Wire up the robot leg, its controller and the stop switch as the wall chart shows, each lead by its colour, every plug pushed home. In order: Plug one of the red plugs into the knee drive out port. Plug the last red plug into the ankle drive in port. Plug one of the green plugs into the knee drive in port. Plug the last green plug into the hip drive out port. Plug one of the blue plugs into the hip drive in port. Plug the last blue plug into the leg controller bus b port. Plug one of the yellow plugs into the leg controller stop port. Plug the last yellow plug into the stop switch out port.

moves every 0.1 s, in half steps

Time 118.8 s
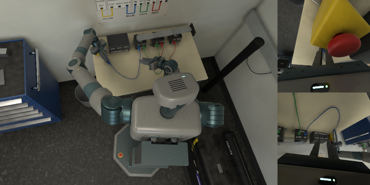C570 R527811426434558547429472435028e620820343 L463848440543584466562500579012e426768381

hold
hold
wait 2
R497500498499498502500 L501494498
R489502499498494503500 L502480497
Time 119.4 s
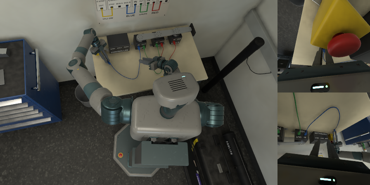C570 R527811427434558547429472435028e620820344 L463848440543584466562500579012e426768381

R476508502495488504500 L505452496503500499500
R462512502493480508500 L512424495507500495500
R455516502492476509500 L529416493517500486500e447476468
R451518502492476509500 L547422490529500477500
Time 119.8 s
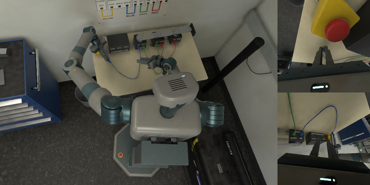C570 R523812427429558541435468431028e619818347 L464841440544584468562498579012e420765377

R460514503493480508500 L567436487539500467500
R471510502494486506500 L581448483548498460500
R485506498 L590456482553498454500
L595458482557498452500
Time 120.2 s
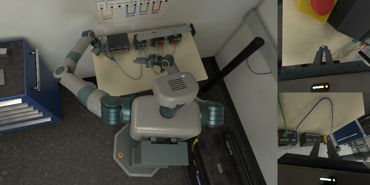C570 R517815428423556530444463426028e618817350 L475831438559580489558467574012e409767365

R499500497 L597460483559498453500
L597460483559498453500
L596462485559498453500e485552416
L594462484559498453500
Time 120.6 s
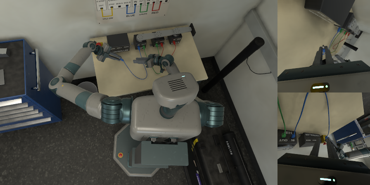C570 R516815428423556530444462426028e618817350 L490825435577563512546433558012e404773350

L588464485557496456500
L581468486550496459500
L563474490541496468500
L545482493529498477500
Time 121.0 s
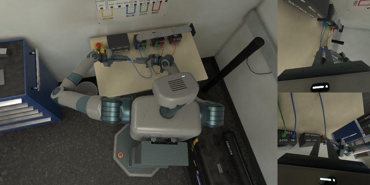C570 R516815428423556530444462426028e618816350 L503820433588539527528411536012e406784339

L525488496
hold
hold
hold
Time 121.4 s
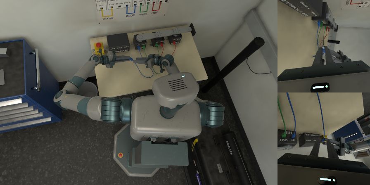C570 R516815428423556530444462426028e618816350 L506819433590532530523407530012e408788337

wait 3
R502498497
hold
hold
R496504500502498501500
R485510506
R474520510502496501500
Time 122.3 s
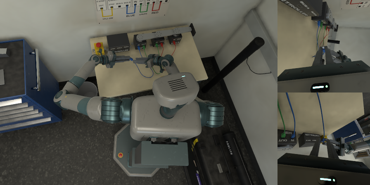C570 R516816428422556530445462426028e618817350 L506819433590532530523407530012e408788337

R464526514
R467526514
R475518509
R486510504
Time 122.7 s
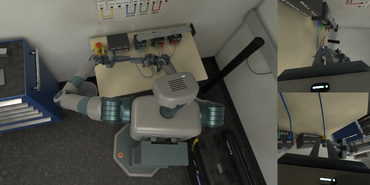C570 R510820431422555529446463425028e614816352 L506819433590532530523407530012e408788337

R496504500501500503500
hold
R503498499500500500472
R503498499500500500500
